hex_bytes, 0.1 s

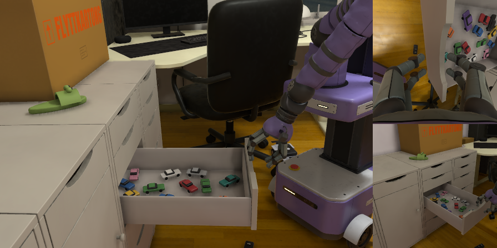R 212 548 946, -42 91 3, -90 -42 8, 44, tips 18 -27 146, 18 33 147, -18 33 147, -18 -27 147. Camera 1032, -2 40 92, 100 5 0

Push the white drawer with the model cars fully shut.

7FA77C83A800800800A3C800800800800800800800800800800800800
